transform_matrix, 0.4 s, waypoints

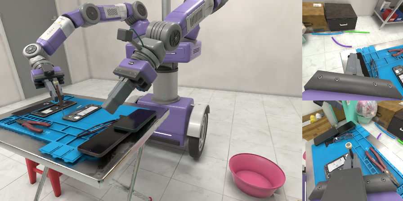R 669 -122 84, 32 77 -56, 93 -38 0, 8. L 753 169 121, 70 -31 -64, -40 -92 0, 0. Camera 1045 421 272, -84 -42 -35, -44 90 -4
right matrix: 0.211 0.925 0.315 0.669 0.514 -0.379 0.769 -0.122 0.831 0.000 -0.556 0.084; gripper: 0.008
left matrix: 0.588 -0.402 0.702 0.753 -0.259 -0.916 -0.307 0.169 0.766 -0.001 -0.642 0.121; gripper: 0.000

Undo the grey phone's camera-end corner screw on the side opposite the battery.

right matrix: 0.315 0.823 0.473 0.665 0.456 -0.569 0.685 -0.121 0.832 0.000 -0.555 0.085; gripper: 0.000
